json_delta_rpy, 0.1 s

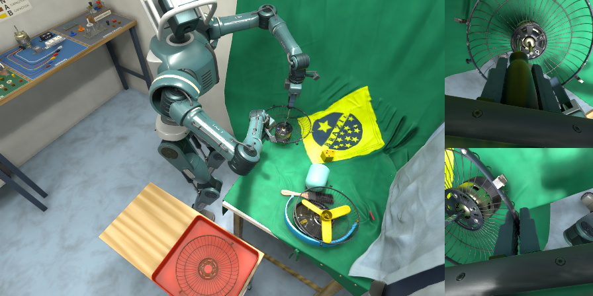R 396 -40 847, 27 29 -92, -62 -67 -40, 5. L 488 76 980, 0 -1 -100, -3 -100 1, 29. Base. Camera 328 -888 1820, -11 61 -78, 99 14 -4

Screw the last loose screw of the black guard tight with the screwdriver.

{"right": {"grip": 0.00}, "left": {"position": {"x": 0.5, "y": 0.3, "z": -0.5}, "rotation": {"roll": 0.0, "pitch": 0.0, "yaw": 12.9}, "grip": 0.00}}
